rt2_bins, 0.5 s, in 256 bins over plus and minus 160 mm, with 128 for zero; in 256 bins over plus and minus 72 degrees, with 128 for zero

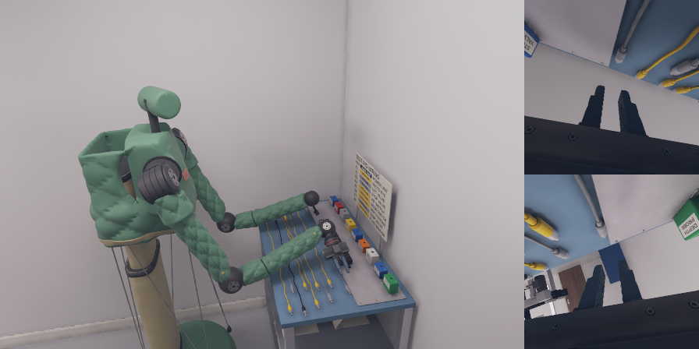R 808 -331 86, 14 -81 -56, 98 5 17, 21. L 804 305 87, 9 82 -57, -99 1 -13, 21. Base. Camera 362 -1459 1135, 9 90 -42, 99 -13 -7

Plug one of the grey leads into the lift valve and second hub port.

0 125 123 113 128 132 127 207 125 135 112 129 131 129 206 128 128 128
